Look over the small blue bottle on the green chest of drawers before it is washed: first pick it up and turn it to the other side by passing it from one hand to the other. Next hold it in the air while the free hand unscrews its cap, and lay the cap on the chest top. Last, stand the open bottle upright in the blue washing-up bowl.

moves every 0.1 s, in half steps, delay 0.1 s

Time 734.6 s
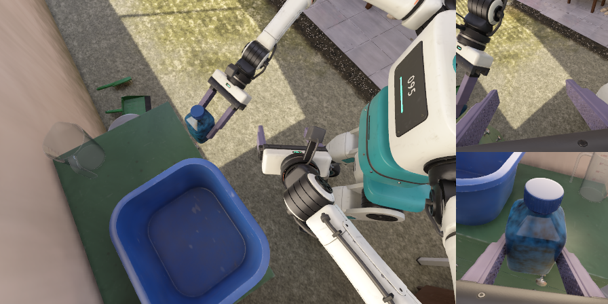C568 R479665337441557443431500572070e570601421 L534638321505564577600500493108e571582207

R629478486500450500500
R630480488499448498500
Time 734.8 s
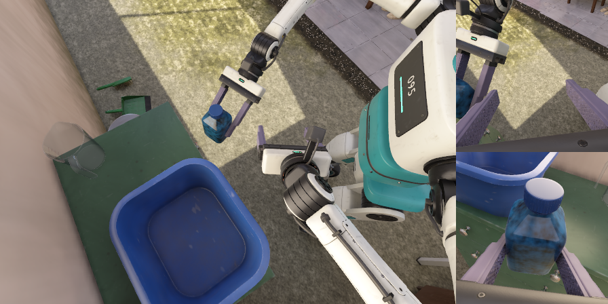C568 R493663336451557434419499559070e575605430 L534638321505564577600500493108e571582207

R631486490499448498500
R631490490497448499500
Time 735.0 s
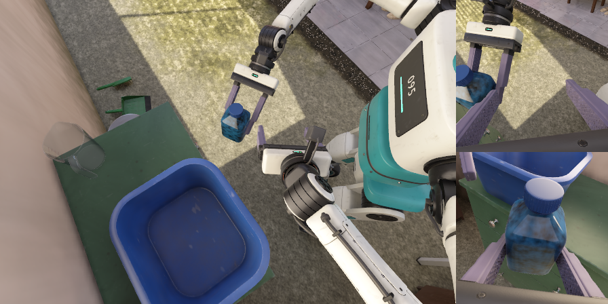C568 R507661335465558426410500543070e581610437 L535638321505564577600500493108e571582207

R628492492497450499500
R609494495499458498500
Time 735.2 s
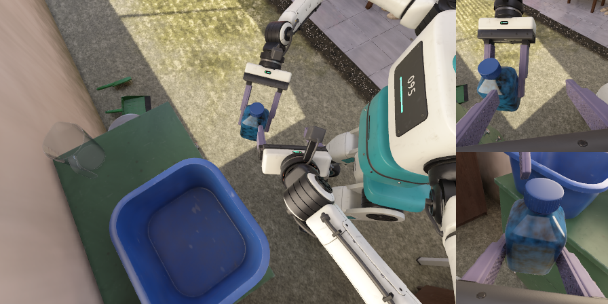C568 R521660334479557421403500526070e585615442 L534638321505564577600500493108e571582207

R580496497500468500500
R546498497500480500500e504500503
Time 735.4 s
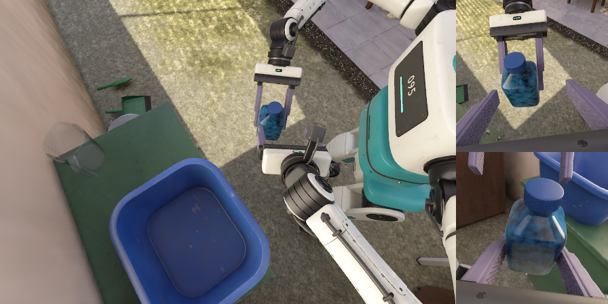C568 R531659334490557419401500512070e588618444 L535638321505564577600500493108e571582207

hold
hold
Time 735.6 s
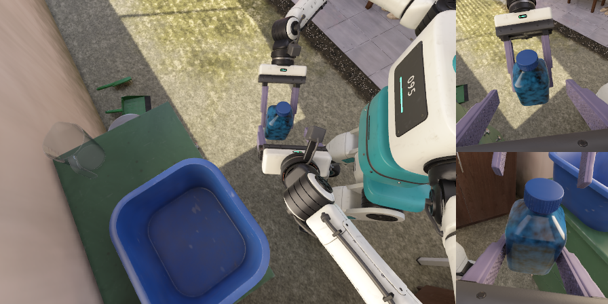C568 R535659334494557418400500507070e589618445 L535638321505564577600500493108e571582207

hold
L501518522e478500514
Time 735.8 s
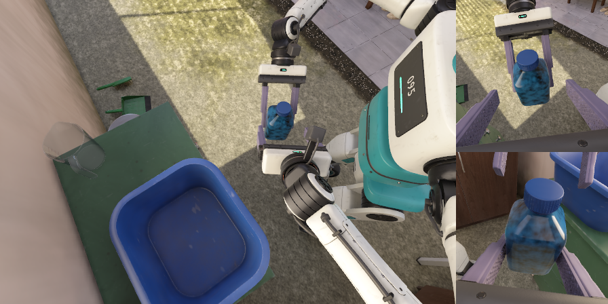C568 R535659334495557418400500506070e589618445 L534638321505564577600500493108e571582207

L502536545e460496531
L503544551498500501500e456490540
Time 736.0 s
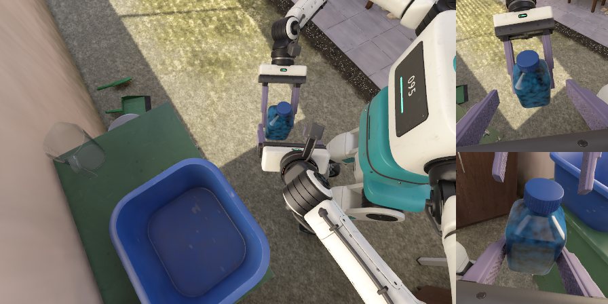C568 R535659334495557418400500506070e589618445 L535642326505564576600500493108e566581210

L503540548
L504534541
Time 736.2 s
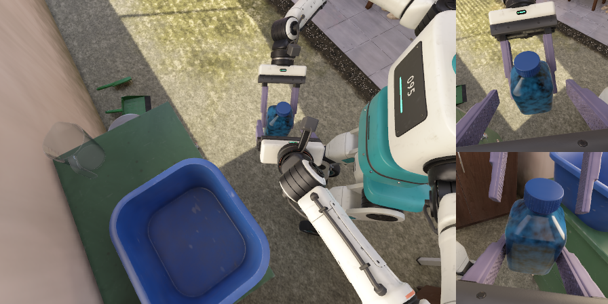C568 R535659334495557418400500506070e589618445 L535646330505565576600500493108e564581213

L502526533
L501516518
